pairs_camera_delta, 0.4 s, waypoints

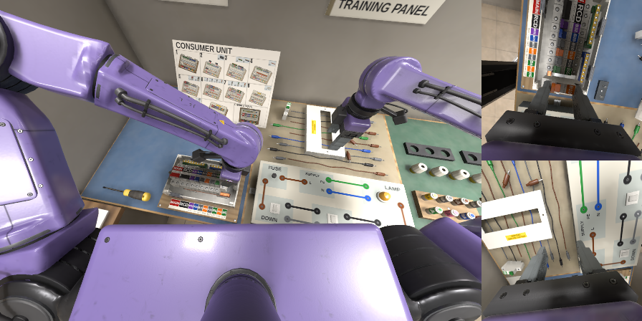R 297 -72 512, 0 44 90, -19 88 -43, 57. L -42 49 513, -21 39 90, 19 -88 43, 44. Base. Head 0 64. Camera 618, 0 -44 -90

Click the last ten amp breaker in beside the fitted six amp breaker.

R: position x=-1 y=+0 z=+0 | L: position x=-4 y=+17 z=+30 rotation rx=-0.1 ry=+0.4 rz=-0.2 grip=-10 | base forward=+0 left=+0 turn_left=+0.0
